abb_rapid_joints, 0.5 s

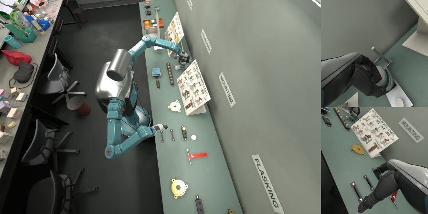R joints 18 76 22 123 95 -84 -2, 417 -362 169, 0 0 -100, 82 57 0, 96, tips 15 -12 123, 21 106 124, 4 106 125. L joints 102 64 -89 86 67 -62 38, 621 433 89, 0 2 -100, -98 -20 0, 59, tips 15 -8 124, 21 -82 125, 4 -82 125. Torso joints 226. Base. Camera 484 -647 1168, -6 44 -90, 100 6 -3
T_ROB_R: MoveAbsJ [18.0,76.5,22.1,123.0,95.5,-84.3,-1.8], vmax, fine, tool0;
T_ROB_R: g_MoveTo 96.0;
T_ROB_R: Set_thumb [15.1,-12.0,123.1];
T_ROB_R: Set_index [21.2,105.7,124.2];
T_ROB_R: Set_middle [4.1,106.3,125.3];
T_ROB_L: MoveAbsJ [101.8,64.3,-88.5,86.2,66.9,-62.2,38.3], vmax, fine, tool0;
T_ROB_L: g_MoveTo 59.0;
T_ROB_L: Set_thumb [15.4,-7.7,124.5];
T_ROB_L: Set_index [21.1,-81.7,125.4];
T_ROB_L: Set_middle [4.2,-81.8,125.5];
Set_torso [226.5];
Set_base [0.0,0.0,0.0];

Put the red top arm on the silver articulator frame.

T_ROB_R: Set_thumb [15.0,-12.0,123.1];
T_ROB_R: Set_index [21.2,105.6,124.3];
T_ROB_L: MoveAbsJ [101.7,64.3,-88.5,86.2,66.9,-62.1,38.3], vmax, fine, tool0;
T_ROB_L: g_MoveTo 72.4;
T_ROB_L: Set_thumb [15.3,-3.3,124.5];
T_ROB_L: Set_index [21.1,-90.6,125.4];
T_ROB_L: Set_middle [4.2,-90.7,125.5];
